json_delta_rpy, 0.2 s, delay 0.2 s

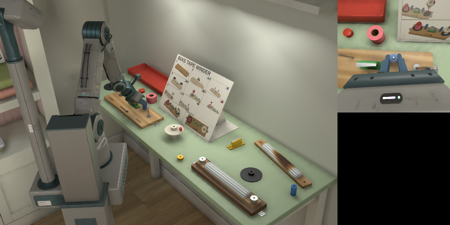R 552 -182 56, 42 -46 -78, -73 -68 0, 21. Base. Camera -1304 -386 1141, 85 4 -53, 0 -100 -6

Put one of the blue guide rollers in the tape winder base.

{"arm": {"grip": 0.34}}
